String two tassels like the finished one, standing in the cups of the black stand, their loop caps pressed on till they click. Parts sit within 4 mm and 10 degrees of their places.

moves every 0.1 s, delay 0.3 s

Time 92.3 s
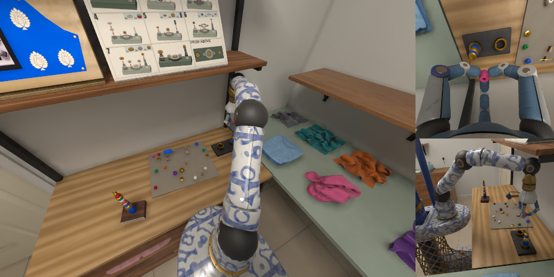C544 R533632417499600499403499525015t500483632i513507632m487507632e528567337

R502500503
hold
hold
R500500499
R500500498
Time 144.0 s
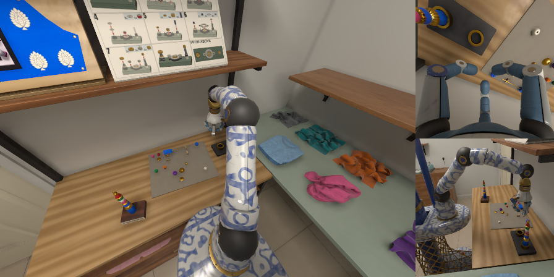C544 R500646409500600499413499452028t500478633i519511633m481511632e518561333

R475510499501483501500
R475510498501482500500
R475510498500482500500
R475511498500483500500
R475511498500482500500
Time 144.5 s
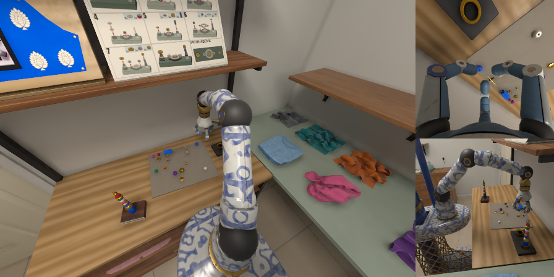C544 R486652407500600499434499425028t500478633i519511633m481511632e514564335

R476510498500482500500
R475510498500483501500
R475511498500483501500
R475510498500482500500
R475510498500482500500
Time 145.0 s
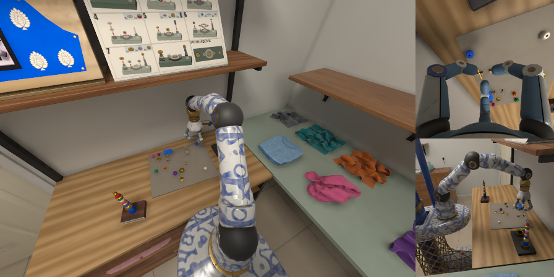C544 R474657407500600499460499408028t500478633i519511633m481511632e510568339

R475510499501482500500
R475511498501482500500
R476511498500483500500
R476511498500483500500
R476512498500482501500
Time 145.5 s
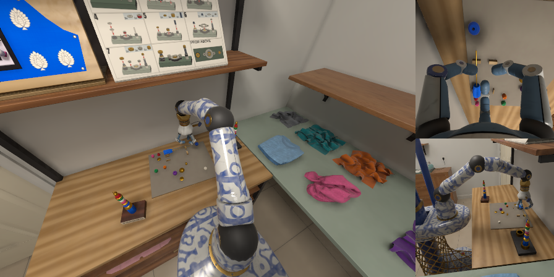C544 R460663406500600499494499400028t500478633i519511633m481511632e503574343

R478513498500483501500
R480512499500485500500
R485509499501488500500
R490506499501492500500
R496502500
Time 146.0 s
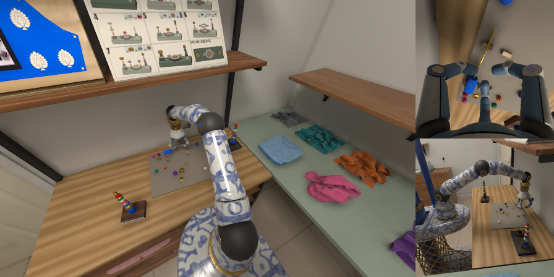C544 R446670405500600499528499404028t500478633i519511633m481511632e497582346

hold
R500500500500500501500
hold
hold
R501504500
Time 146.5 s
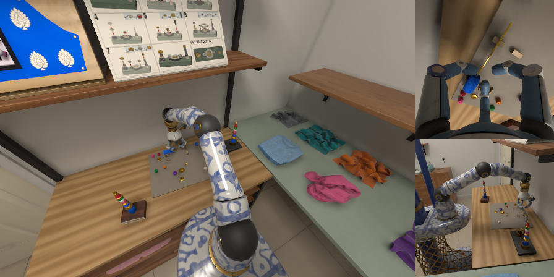C544 R444672405500600500533500406028t500478633i519511633m481511632e495584346

R501509500
R501512500
R501513499
R501512500
R500510500
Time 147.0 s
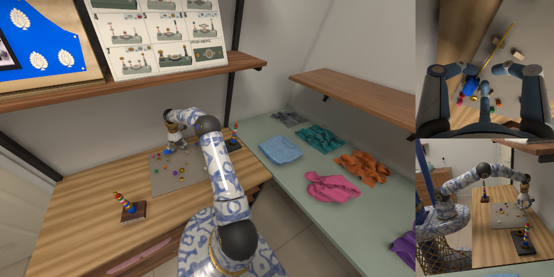C544 R445675405499600499533500406028t500478633i519511633m481511632e495585347

R500506500
hold
hold
Rt500503500i497499500m502499500
Rt500505500i495498500m504497500
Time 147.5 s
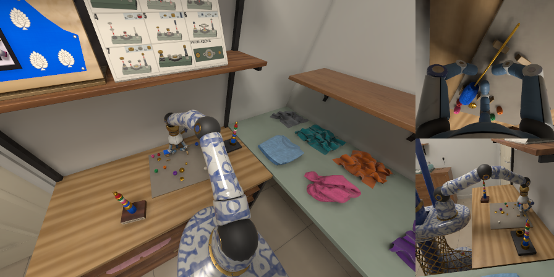C544 R445679405499600500533500406028t500478633i519511633m481511632e495587348

Rt500505500
Rt500504500i496497500m504497500
Rt500504500i496497500m504498500
Rt500504500i496497500m504498500
Rt500504500i495497500m504498500
Rt500505500i495497500m504498500
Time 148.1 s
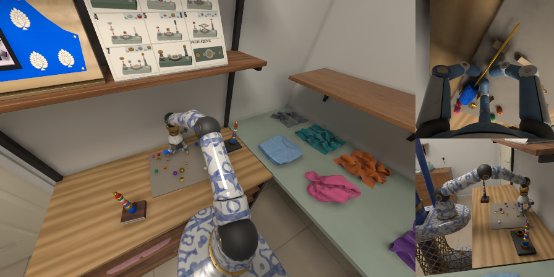C544 R445679405499600500533500406016t500484633i514508633m486508632e495587348

Rt500505500i495497500m504498500
Rt500505500i495497500m504498500
Rt500500499i495497499m504497500
Rt500499499m504497500
R500501499t500501499i498498499m502498500
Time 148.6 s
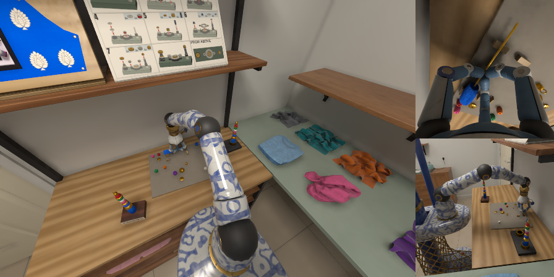C544 R445679405499600500533500406003t500490634i507505634m492505633e495587348

Rt500505498i495497496m503498497
Rt500506497i494497495m504498496
hold
hold
R500495500
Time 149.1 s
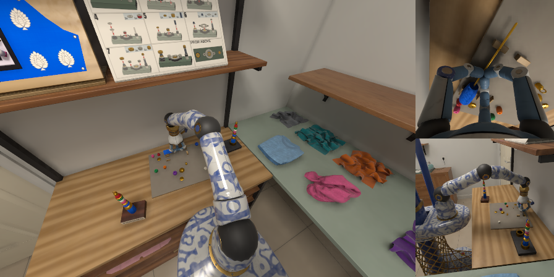C544 R445679405499600500533500406000t500490633i506504633m493504632e495587348

R500488500
R503478500501499498500
R506472500503498497500
R512471500506496494500
R519474500510494490500
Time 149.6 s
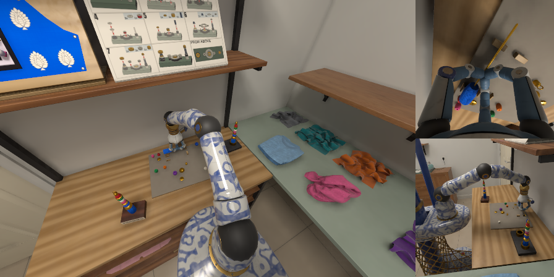C544 R445674405500600500533500406000t500491632i505504633m493504632e496584346

R522479500512493488500
R522483500512493488500
R522485500511493489500
R523486500511493489500
R523488500512493488500
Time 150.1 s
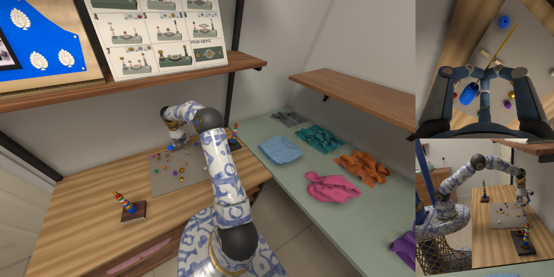C544 R456661405517597520545510411000t500491632i505504633m493504632e496570337

R523489500512493488500
R524489500512493488500
R524490500512493488500
R524491500512493488500
R525491500511493488500
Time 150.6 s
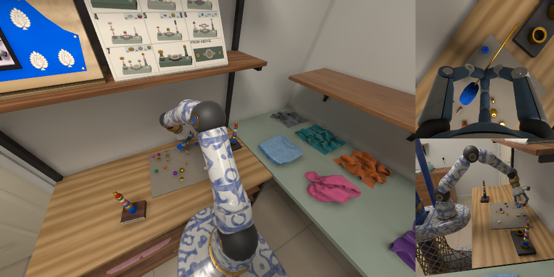C544 R471654406534582546561519423000t500491632i505504633m493504632e495559327

R525492500511493489500
R526493500512493489500
R526494500512493488500
R526494501512493488500
R527496501512493489500
